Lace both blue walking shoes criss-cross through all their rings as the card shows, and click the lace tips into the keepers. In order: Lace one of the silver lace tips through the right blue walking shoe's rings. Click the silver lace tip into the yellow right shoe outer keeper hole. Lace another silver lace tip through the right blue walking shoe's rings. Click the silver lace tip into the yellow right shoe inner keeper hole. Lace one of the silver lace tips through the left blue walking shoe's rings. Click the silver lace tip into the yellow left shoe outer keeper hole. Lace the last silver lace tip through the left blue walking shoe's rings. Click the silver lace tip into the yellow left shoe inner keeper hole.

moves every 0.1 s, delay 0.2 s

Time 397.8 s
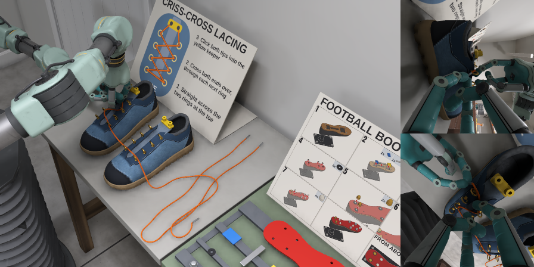C544 R434717511487599510586516452021t500524610i519509651m491505647e424651437 L431724527579507440529408527010t500473600i506497645m496497645e323711595

R499490490502520499500t500500502 L504494504512515494500
R500490490502520499500t500500503 L504494503513514493500
R500491491502520499500t500500502 L504494502514514493500
R500491494503521499500 L504494502514514493500
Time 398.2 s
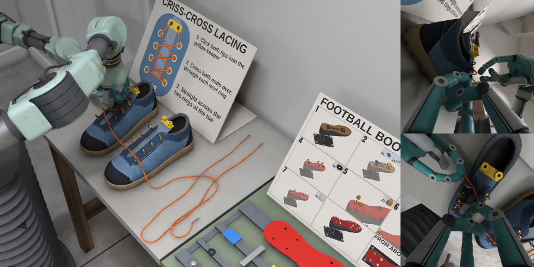C544 R434714509491599514575516435018t500524612i514508650m491505647e425648431 L432723528568510428528405513010t500472600i506497645m496497645e326710595

R499493496503521500500 L504494502514514493500
R500494499504520501500 L504494501514514493500
R500494500505520502500 L504493501515513492500
R500494501505520502500 L504492500515513492500
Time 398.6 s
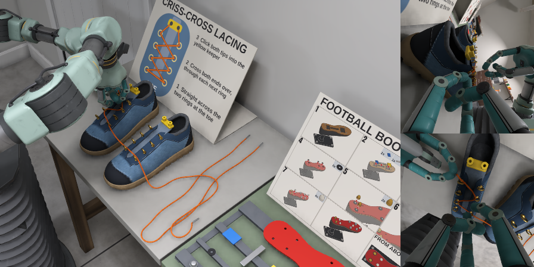C544 R435711507496598519555518419018t500524615i514508650m491505647e425646426 L433721529556518419520402492010t500473600i506497645m496497645e332708595

R500494501506520502500 L504491499515513492500
R500495501506520502500 L504491498515513493500
R501495501506520502500 L504490498515512493500
R500495501505520502500 L504491498515512493500
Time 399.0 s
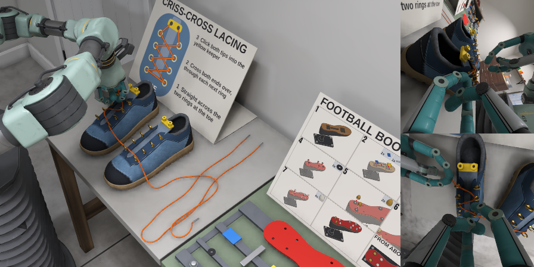C544 R435710507499597525535523409018t500524615i514508650m491505647e426645423 L434720529545527415508404474010t500473600i506497645m496497645e339706594

R500495501505520502500 L504491498515512492500
R500495501505520502500 L503491497515513492500
R500495501506520503500 L503491497516513493500
R500494501506520502500 L503490495516513494500
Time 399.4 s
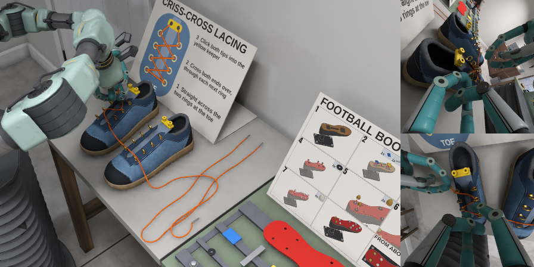C544 R436708508503595530515529405018t500524615i514508650m491505647e426644420 L436718529537537414497409459010t500472600i506497645m496497645e346702593

R500495501506520502500 L504490494516513494500
R499495501505520502500 L504490493515514494500
R500495501505520502500 L504491493515514495500
R500495501505520502500 L504490493515514495500
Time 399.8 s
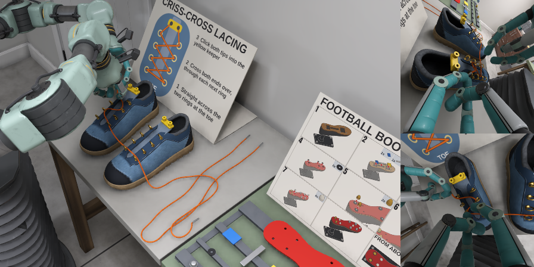C544 R436707509509593535490536407018t500524615i514508650m491505647e426643418 L437715528526551418481419444010t500473600i506497645m496497645e353697592

R500494501506520502500 L503491493516513495500
R499494501506520502500e496493501 L503490492516513495500
R499495501506520502500 L503491491516513495500
R499495501505520502500 L503491490515514496500
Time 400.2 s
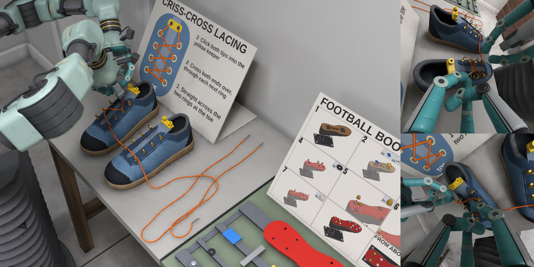C544 R437706510515591538468540414017t500524615i514508650m491505647e425642418 L438713526517563424466431436010t500472600i506497645m496497645e361691589

R500496501505519502500 L503491489515514497500
R500496501504516502500 L504492488515514498500
R499497500503511501500 L504492487516514499500
R499497500502507501500 L504492486515514500500
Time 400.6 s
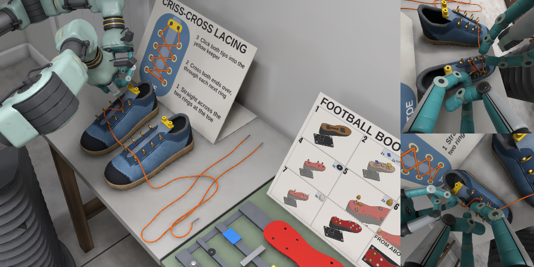C544 R437704511522590539449544427018t500524615i514508650m491505647e423639418 L439711524509574434452445431010t500473600i506497645m496497645e369683585

L503492486515513500500
L502493488513512500500
L502495491510509499500
L501496494506506499500
